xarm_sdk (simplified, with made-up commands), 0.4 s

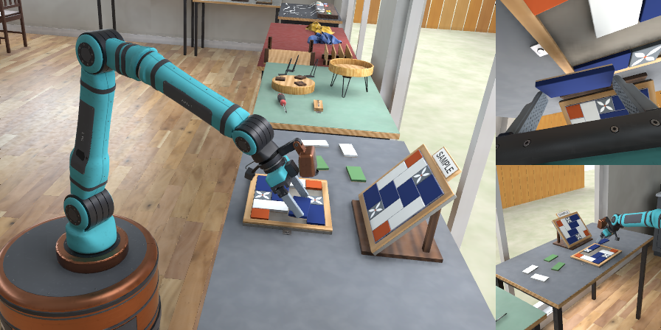R 784 -337 73, 62 -10 -78, 16 99 0, 99. Camera 684 -1447 710, -4 90 -44, 100 7 6
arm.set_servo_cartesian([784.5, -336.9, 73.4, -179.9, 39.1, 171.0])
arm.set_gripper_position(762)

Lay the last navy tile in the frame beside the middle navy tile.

arm.set_servo_cartesian([783.5, -252.1, 53.5, -180.2, 39.0, 177.7])
arm.set_gripper_position(692)
